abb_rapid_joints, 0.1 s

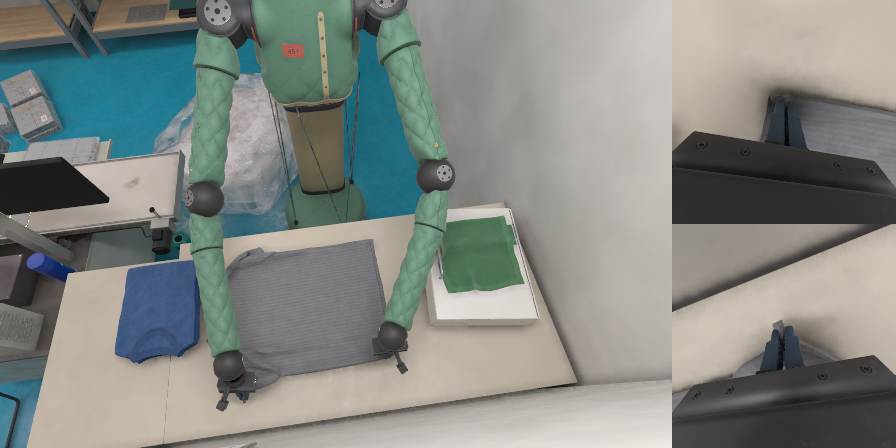R joints 56 17 -51 33 43 -55 17, 1092 -325 61, 37 -3 -93, -8 -100 0, 5. L joints 61 16 -78 43 64 -67 31, 1004 164 42, 10 1 -100, 3 -100 0, 2. Torso joints 926. Base. Camera 1146 8 1313, -46 2 -89, 10 99 -3
T_ROB_R: MoveAbsJ [56.5,16.6,-51.0,32.8,43.2,-55.0,17.2], vmax, fine, tool0;
T_ROB_R: g_MoveTo 5.3;
T_ROB_L: MoveAbsJ [61.1,15.8,-78.1,43.5,64.4,-67.0,31.3], vmax, fine, tool0;
T_ROB_L: g_MoveTo 2.3;
Set_torso [926.0];
Set_base [0.0,0.0,0.0];

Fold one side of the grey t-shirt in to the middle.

T_ROB_R: MoveAbsJ [56.0,19.4,-53.0,40.0,43.1,-58.0,22.4], vmax, fine, tool0;
T_ROB_R: g_MoveTo 4.2;
T_ROB_L: MoveAbsJ [61.2,17.8,-78.0,47.9,63.9,-67.9,33.4], vmax, fine, tool0;
T_ROB_L: g_MoveTo 0.0;
Set_torso [924.8];
Set_base [-0.2,0.2,0.0];
